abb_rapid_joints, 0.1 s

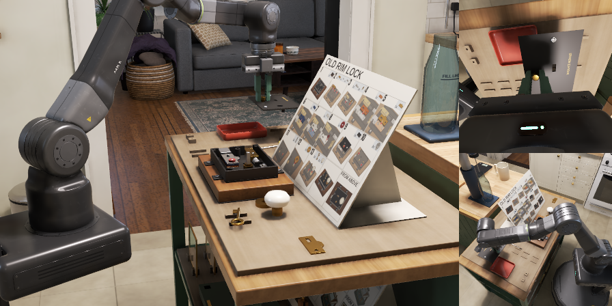R joints -8 46 52 0 82 -57, 690 28 132, -1 0 -100, 91 -41 -1, 15. Torso joints 365. Base. Camera -429 -1302 542, 57 76 -31, 80 -61 -2
MoveAbsJ [-8.4,46.5,51.8,0.0,82.1,-57.1], vmax, fine, tool0;
g_MoveTo 15.2;
Set_torso [365.3];
Set_base [0.0,0.0,0.0];

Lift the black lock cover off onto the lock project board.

MoveAbsJ [-7.1,53.1,42.1,-0.2,84.7,-58.3], vmax, fine, tool0;
g_MoveTo 0.0;
